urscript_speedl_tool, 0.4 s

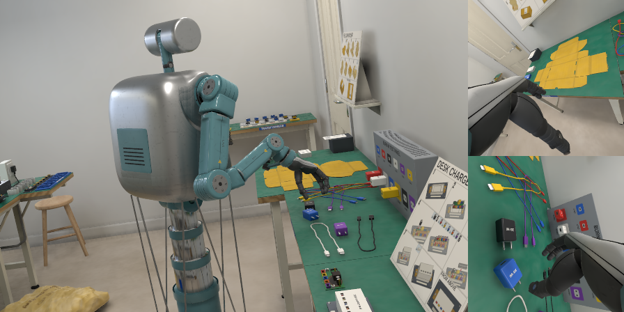R 201 535 1822, 21 91 -37, 88 -1 47, 60, tips 15 9 124, 24 85 126, 7 85 125. L -119 409 2297, 0 100 0, -71 0 -70, 96, tips 15 12 123, 21 -106 124, 4 -106 125. Base. Camera 1424, -3 20 98, 99 15 0

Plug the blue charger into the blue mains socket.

speedl(in_tool([0.066, -0.044, 0.057, 0.10, 0.01, 0.22]), a=5) # right
rq_move(95) # right
set_thumb([0.000, 0.000, 0.000]) # right
set_index([0.000, 0.000, 0.000]) # right
set_middle([0.000, 0.000, 0.000]) # right
speedl(in_tool([0.000, 0.000, 0.000, 0.00, 0.00, 0.00]), a=5) # left
rq_move(0) # left
set_thumb([0.000, 0.000, 0.000]) # left
set_index([0.000, 0.000, 0.000]) # left
set_middle([0.000, 0.000, 0.000]) # left
set_base([0.000, 0.000, 0.000])
